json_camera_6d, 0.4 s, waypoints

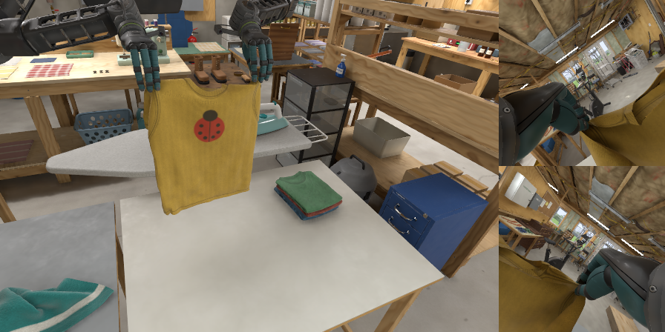R -224 -190 664, 17 98 13, 43 5 -90, 0, tips 16 41 125, 21 51 126, 5 47 126, -12 47 122. L 18 -235 747, 10 99 11, -28 -7 96, 0, tips 15 -39 125, 22 -50 126, 3 -47 126, -13 -47 122. Base. Camera 740, 5 -82 -57
{"right": {"position": [-0.224, -0.190, 0.664], "rotation": [0.889, -0.209, 0.408, 0.427, 0.051, -0.903], "gripper": 0.000, "thumb": [0.016, 0.041, 0.125], "index": [0.021, 0.051, 0.126], "middle": [0.005, 0.047, 0.126], "ring": [-0.012, 0.047, 0.122]}, "left": {"position": [0.018, -0.235, 0.747], "rotation": [-0.954, 0.123, -0.275, -0.285, -0.074, 0.956], "gripper": 0.000, "thumb": [0.015, -0.039, 0.125], "index": [0.022, -0.050, 0.126], "middle": [0.003, -0.047, 0.126], "ring": [-0.013, -0.047, 0.122]}, "base": [0.000, 0.000, 0.000]}

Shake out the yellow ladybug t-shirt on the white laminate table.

{"right": {"position": [-0.225, -0.275, 0.623], "rotation": [0.889, -0.212, 0.407, 0.425, 0.048, -0.904], "gripper": 0.000, "thumb": [0.021, 0.081, 0.101], "index": [0.018, 0.024, 0.111], "middle": [0.005, 0.034, 0.118], "ring": [-0.012, 0.047, 0.122]}, "left": {"position": [0.017, -0.322, 0.706], "rotation": [-0.953, 0.124, -0.275, -0.284, -0.069, 0.956], "gripper": 0.000, "thumb": [0.021, -0.080, 0.101], "index": [0.018, -0.025, 0.112], "middle": [0.005, -0.034, 0.118], "ring": [-0.013, -0.048, 0.122]}, "base": [0.000, 0.000, 0.000]}
